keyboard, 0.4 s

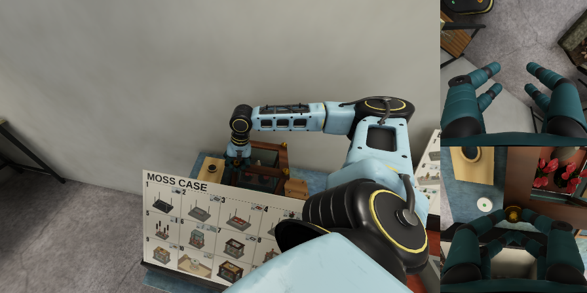R 65 497 402, 0 100 0, 100 0 -7, 19, tips 18 -18 130, 19 18 130, -19 5 127, -19 -5 127. L -551 401 -22, 0 100 0, -84 0 -55, 36, tips 19 26 131, 19 -26 131, -19 -26 131, -19 26 131. Base. Head -39 44. Camera 698, 0 70 72, 100 0 0

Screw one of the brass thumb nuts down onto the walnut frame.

R> d4 q13 x13 thumb 0 -21 10 index 0 31 20 middle 0 22 16 ring 0 -23 17 L> x1
